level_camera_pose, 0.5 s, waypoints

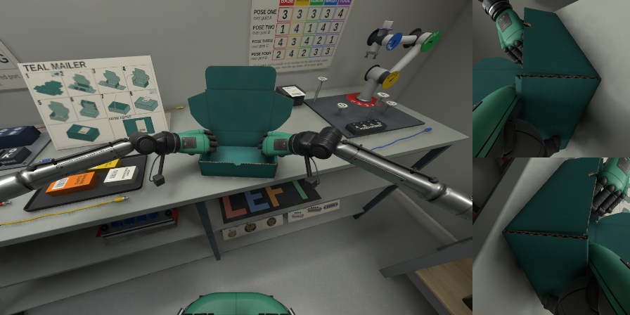R 124 392 424, 9 71 70, -99 2 10, 4, tips 12 37 123, 21 56 124, 5 57 124, -12 56 122, -27 58 109. L -106 387 430, 15 70 70, -99 15 5, 8, tips 13 -38 122, 21 -61 123, 5 -62 124, -13 -63 121, -27 -64 109. Base. Head 0 36. Camera 416, 0 71 71, 100 0 0
R531598356509571570401502510004t500500500i500500500m500500500r500500500l500500500 L473597357515570570401515505008t500500500i500500500m500500500r500500500l500500500 B500500500 E500500

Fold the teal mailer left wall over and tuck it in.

R531599357508571570401502510000t507529486i499488495m500496498r500494498 L476602357519569570402521506000t505476489i499507498m500507497r501503499l500502500 B500500501
